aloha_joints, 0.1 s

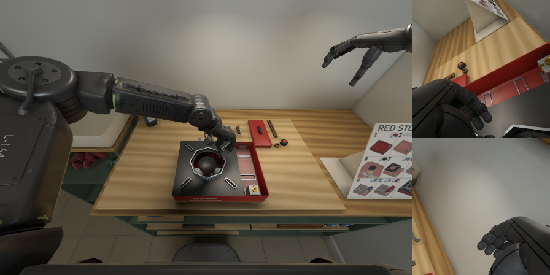R joints 109 77 -77 94 108 -67 -11, 522 -360 407, 26 16 -95, 81 50 31, 71, tips 6 -12 102, 17 71 105, 3 73 105, -11 77 102, -23 76 91. L joints 107 19 -113 105 99 -37 11, 440 -68 155, -8 6 -99, -30 95 8, 14, tips 12 -26 104, 20 -52 105, 5 -53 105, -9 -34 56, -18 -33 50. Torso joints 747. Base. Head 0 48. Camera 133 -2 566, 67 0 -74, 0 -100 0
[1.867, 0.336, -1.973, 1.830, 1.734, -0.648, 0.189, 0.17, 0.012, -0.026, 0.104, 0.020, -0.052, 0.105, 0.005, -0.053, 0.105, -0.009, -0.034, 0.056, -0.018, -0.033, 0.050, 1.904, 1.347, -1.348, 1.647, 1.891, -1.168, -0.200, 0.89, 0.006, -0.012, 0.102, 0.017, 0.071, 0.105, 0.003, 0.073, 0.105, -0.011, 0.077, 0.102, -0.023, 0.076, 0.091, 0.747, 0.000, 0.000, 0.000, -0.001, 0.836]

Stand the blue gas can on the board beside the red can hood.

[1.886, 0.346, -1.939, 1.828, 1.774, -0.687, 0.170, 0.17, 0.012, -0.025, 0.104, 0.020, -0.052, 0.105, 0.005, -0.053, 0.105, -0.009, -0.034, 0.055, -0.018, -0.033, 0.049, 1.904, 1.347, -1.349, 1.646, 1.891, -1.168, -0.201, 0.88, 0.006, -0.012, 0.102, 0.017, 0.071, 0.105, 0.003, 0.074, 0.105, -0.011, 0.077, 0.103, -0.023, 0.075, 0.092, 0.747, 0.000, 0.000, 0.000, -0.001, 0.836]
